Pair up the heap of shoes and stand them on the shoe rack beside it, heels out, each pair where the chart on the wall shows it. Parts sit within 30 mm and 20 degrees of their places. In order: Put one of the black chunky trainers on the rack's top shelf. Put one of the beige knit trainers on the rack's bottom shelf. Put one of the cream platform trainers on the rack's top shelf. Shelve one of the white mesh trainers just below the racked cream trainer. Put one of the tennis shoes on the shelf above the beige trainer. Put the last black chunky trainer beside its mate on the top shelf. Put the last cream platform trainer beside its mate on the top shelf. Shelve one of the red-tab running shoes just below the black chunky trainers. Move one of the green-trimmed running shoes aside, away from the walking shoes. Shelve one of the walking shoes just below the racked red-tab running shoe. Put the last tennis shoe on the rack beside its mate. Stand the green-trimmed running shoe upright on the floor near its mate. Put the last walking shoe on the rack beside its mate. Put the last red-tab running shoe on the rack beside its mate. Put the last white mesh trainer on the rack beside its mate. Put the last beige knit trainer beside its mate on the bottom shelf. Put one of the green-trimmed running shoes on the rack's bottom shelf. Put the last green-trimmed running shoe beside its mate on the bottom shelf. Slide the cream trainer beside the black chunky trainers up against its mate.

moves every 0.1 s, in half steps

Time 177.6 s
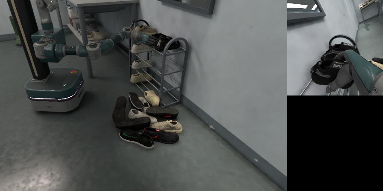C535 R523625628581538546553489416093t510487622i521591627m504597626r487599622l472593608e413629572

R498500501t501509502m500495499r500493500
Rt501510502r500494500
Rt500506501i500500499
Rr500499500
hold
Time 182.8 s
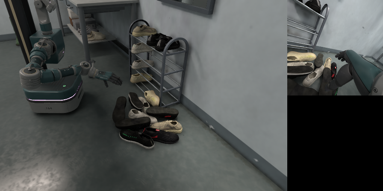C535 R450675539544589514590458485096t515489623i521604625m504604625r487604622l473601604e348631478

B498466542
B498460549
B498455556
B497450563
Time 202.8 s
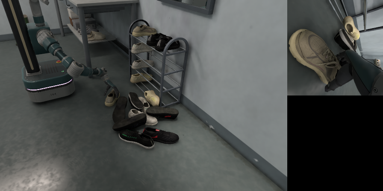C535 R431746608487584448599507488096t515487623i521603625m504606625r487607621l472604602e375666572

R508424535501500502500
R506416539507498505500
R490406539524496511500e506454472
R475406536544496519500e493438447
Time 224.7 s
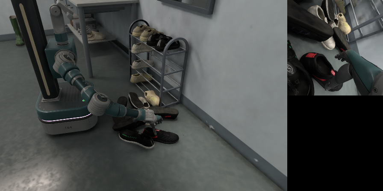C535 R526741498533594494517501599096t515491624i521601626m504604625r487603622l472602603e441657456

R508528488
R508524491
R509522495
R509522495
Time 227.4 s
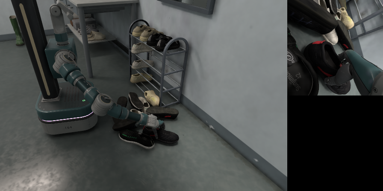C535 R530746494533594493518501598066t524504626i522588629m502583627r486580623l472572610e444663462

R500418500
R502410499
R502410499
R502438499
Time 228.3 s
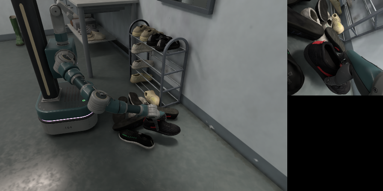C535 R530728494533594494518500598066t524504626i522588629m502582627r486579623l472572610e442651453

R494482489500502500500
R485456466
R477444439500506500500
R466458420498512501500
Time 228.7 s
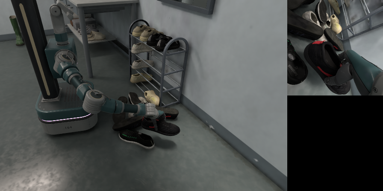C535 R528722488533594493520500598066t524504626i522588629m502582627r486579623l472572610e437646448

R460480406500518503500
R459492402500522503500
R458500400500526503500
R459506402498526504500
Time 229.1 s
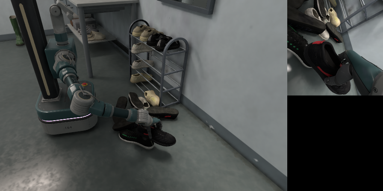C535 R518720465528595487537501593066t524504626i522588629m502582627r486579623l472572610e426641438

R459514402498526504500
R459520402498526504500
R460526403498524504500
R461532408498524504500
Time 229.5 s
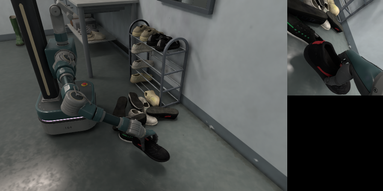C535 R509725444523596482553503584066t524504626i522588629m502583627r486579623l472572610e418638433

R462540412497522503500
R463552419498516501500
R472562440498510501500
R485570469
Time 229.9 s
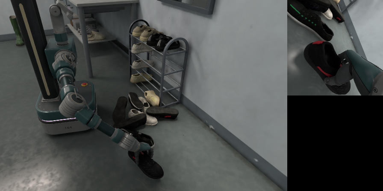C535 R503737429519596479562505578066t524504626i522588629m502582627r486579623l472572610e416641433

R493566488
R496558498
R498548501
R498540501
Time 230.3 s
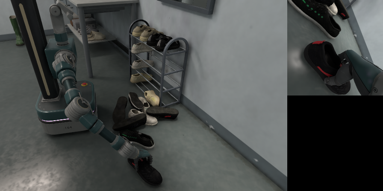C535 R502749428519596479562505578066t524504626i522588629m502582627r486579623l472572610e420651437

R498526501
R498510501
hold
R500496500
hold
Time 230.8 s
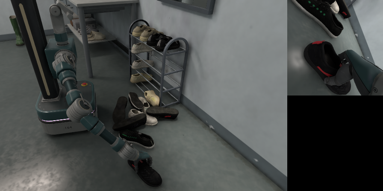C535 R502752428520596478562505578066t525504626i522588629m502582627r486579623l472572610e420654439

Rt491488499i498508498m500514500r499516500l502508500
Rt490492500m500519500r500519499l503512499
Rt492494499i499508498m500519499r501519499l502512499
R498500501t496488496i500508498r501512498l501509499
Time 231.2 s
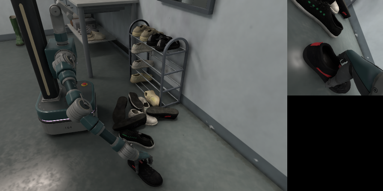C535 R502752428520596478562505578084t515497626i521592628m502600627r486597622l475583609e420654439

Rt497490497i501508498m501499499r501502499l500506499
Rt497493498i501508498m501496499r501498500l499506499
Ri500508498m501496500r501496500l499506499
Ri500508498m501498500l499505499
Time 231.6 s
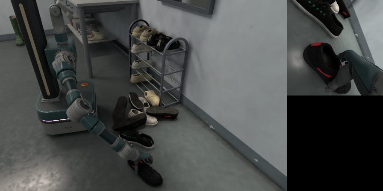C535 R502752428520596478562505578096t512487623i521598627m503599625r487599622l474592608e420654439

Ri500508497l498506498
Rl499504498
hold
Ri500505498
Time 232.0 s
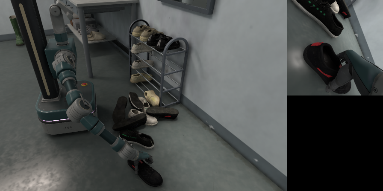C535 R502752428519596478562505578096t512488623i521603625m504598626r487598622l473595607e420654439

hold
hold
hold
R503498500
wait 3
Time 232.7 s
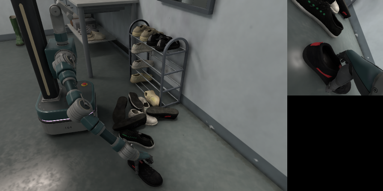C535 R503752428519596478562505578096t512488623i521603625m504598626r487598622l473595607e421654439

R488502510490504485500
R476506522482506471500
R470506524479506471500
R475506520483506475500
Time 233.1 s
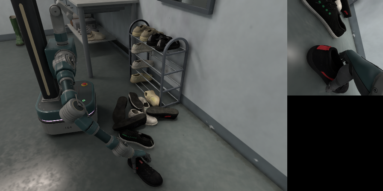C535 R500753431532589468565504576096t512488623i521604625m504598626r487598622l473595607e412652434

R477506516485506479500
R477508516485504481500
R480506514485504481500
R482504512486504480500
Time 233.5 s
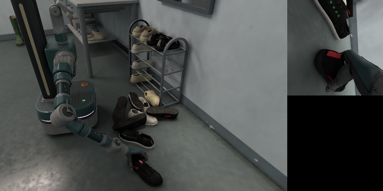C535 R496754435543580458568502573096t512488623i521604625m504598626r487598622l473595607e399660434

R480504511485504479500
R482502512482506478500
R480504514485506481500i501508497
R480506516490502488500
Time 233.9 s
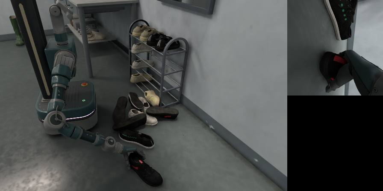C535 R493755437552568448571500571096t512488623i521606624m504598626r487598622l473595607e383675440

R486504514495500494500
R493500508
hold
hold
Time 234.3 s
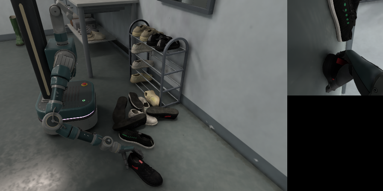C535 R491756439553565447571500571096t511488623i522612622m504598626r487598622l473595607e379679443

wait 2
Rt501509502i500495502m500494500r500495500l499495502
Rt503520502m500483500r500482500l495496502
Rt505530502i500483505r499482500l494494502
Rt504528500i501481505m499486500r499485500l496496501
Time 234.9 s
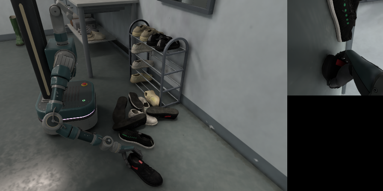C535 R491756439554565447571500571075t514505625i522604625m504587626r487584622l469589609e379679443

Rt505531498i500481504m499486500r500486500l500494501
Rt507541494i500483501r500485499l502493501
Rt507541494i499481501l502493501
Ri499481500l502493500
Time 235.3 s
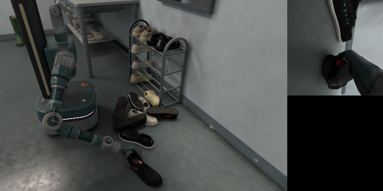C535 R491755439554565447570500571066t516506626i522589628m503585627r486582623l469582611e379678443

Rt505541494i499481500l501495500
Rm501489499r501488498l501495499
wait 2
R499484498l502494499
R497464497l503492499
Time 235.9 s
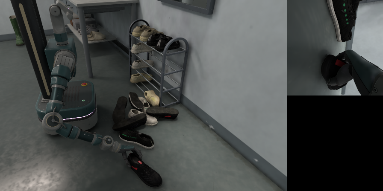C535 R491754439553566447570501571065t519505626i521587628m503584627r486580623l471573610e379677442

R500448497500502497500t501541494l502494499
R502442499t496541494m501491499r501492499l501497499
R502434499t493541494r501493499l501499500
R500434497t492541494
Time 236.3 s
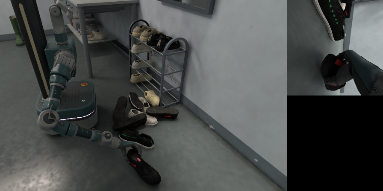C535 R490745439554566447571500571065t524505626i521588628m503583627r486578623l472570609e378668436

R500458500
R500484500
hold
hold
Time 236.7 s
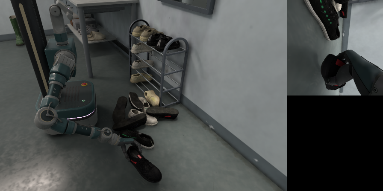C535 R491738439554566447571500571065t521505626i521587628m503583627r486579623l472571609e378663434

R499462506
R496426514
R495402529
R493400542502500496500
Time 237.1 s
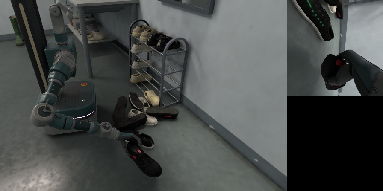C535 R490729441554566447571499571065t521505626i521587628m503583627r486579623l472571609e378653429

R491394556511496491500e473454489
R487394567521490488500e456480500
R487394573531482485500e447490504
R488400571535478482500e453490505
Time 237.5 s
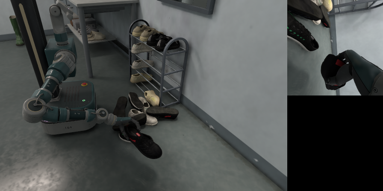C535 R488708455560568458566487574065t521505626i521587628m503583627r486579623l472571609e370646428

R492430553527482486500e470494504
R494462531515488490500e484504505
R497478518509492495500e491508505
R498478517508494494500e493506503
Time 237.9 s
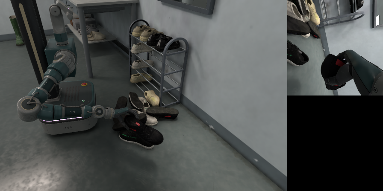C535 R486695466569569479555468577065t521505626i521587628m503583627r486579623l472571609e366645429

R498480517509494495500e494504502
R495482517509492495500e493504503
R495480517508492494500e495504504
R497478515508494494500e495506504
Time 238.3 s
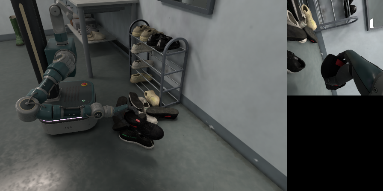C535 R486691469573568487550461577065t521505626i521587628m503583627r486579623l472571609e364646430

R498480517506494495500e492518506
R496478521509492495500e484540515
R493468536515484493500e475586536
R492452550521476491500
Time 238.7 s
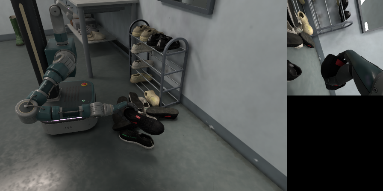C535 R485686474575566497544454577065t521505626i521587628m503583627r486579623l472571609e361654433

R491444556524472488500
R488438561526464487500
R484426575529454485500
R481418585527444483500e554556523
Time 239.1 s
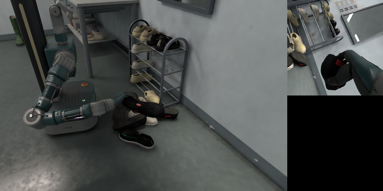C535 R482672488577557528519437575065t521505626i521587628m503583627r486579623l472571609e363673442

R480418586521440485500e573530505
R480420586513436487500e589506490
R479422589504436486500e605484480
R478424590493436488500e615458471
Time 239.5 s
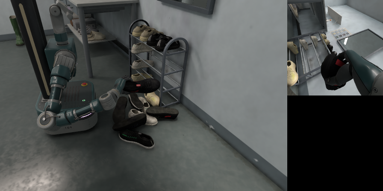C535 R477655508561545565480430568065t521505626i521587628m503583627r486579623l472571609e381675440

R479426592483438488500e626426465
R483438578478452489500e609414469
R488458556478470492500e575422478
R490470542482480494500e553432486
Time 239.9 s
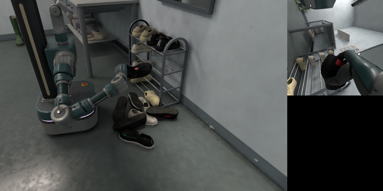C535 R473643524539553576452442565065t521505626i521587628m503583627r486579623l472571609e403659434

R492474538482484494500
R493474536482486494500
R495472538481486495500e558476515
R496470542478488492500e567504528
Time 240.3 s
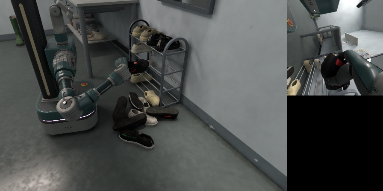C535 R471639531532562571443453567065t521505626i521587628m503583627r486579623l472571609e414647434

R495470545475490492500e577512541
R494468546474492490500e581510550
R495468551471494490500e587510560
R496462565463500489500e609500587
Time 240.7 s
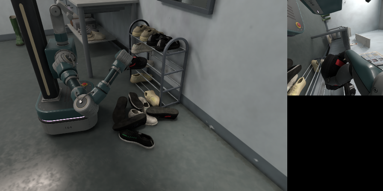C535 R470634540532574559437470571065t521505626i521587628m503583627r486579623l472571609e432650444

R497456579453506487500e626478611
R500454595451514483500e626444630
R504460607452524482500
R514482600465522485500
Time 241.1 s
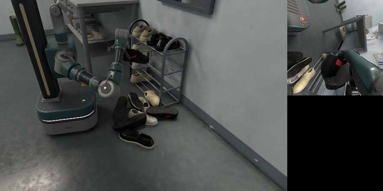C535 R471627558543586527443503582065t521505626i521587628m503583627r486579623l472572609e457639470

R523512579482512491500
R521522548
R509510521
hold
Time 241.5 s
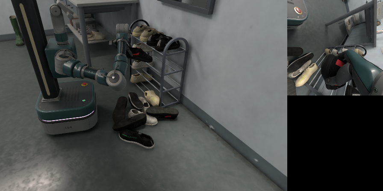C535 R475630569547587517448512585065t520505626i521587628m503583627r486579623l472572609e463635481

hold
hold
hold
hold
R497500500
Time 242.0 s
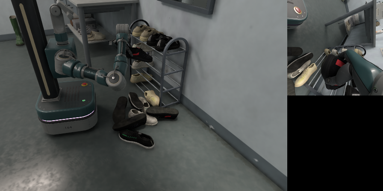C535 R475630569547586518448511585065t520505626i521587628m503583627r486579623l472572609e463636481

hold
hold
R525514518502500493500
R550532537506500488500
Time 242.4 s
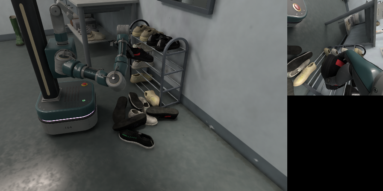C535 R479632571549585519448512585065t520505626i521587628m503583627r486579623l472572609e463636481

R556554544511500481500
R550564539514500476500
R543578534514500473500
R542582530516500472500
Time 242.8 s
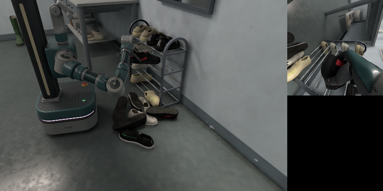C535 R490646579562574525450512586065t520505626i521587628m503583627r486579623l472572609e461647482

R544584529514498473500
R548580528513498474500
R555570533512500477500
R563558537511500481500
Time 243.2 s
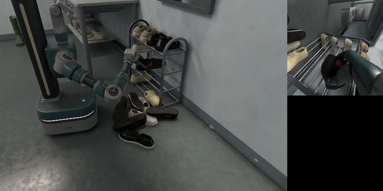C535 R502662586573561531452513587065t520505626i521587628m503583627r486579623l472572609e456659482

R568534540506500488500
R574514541502500493500
R571498540
R563498537
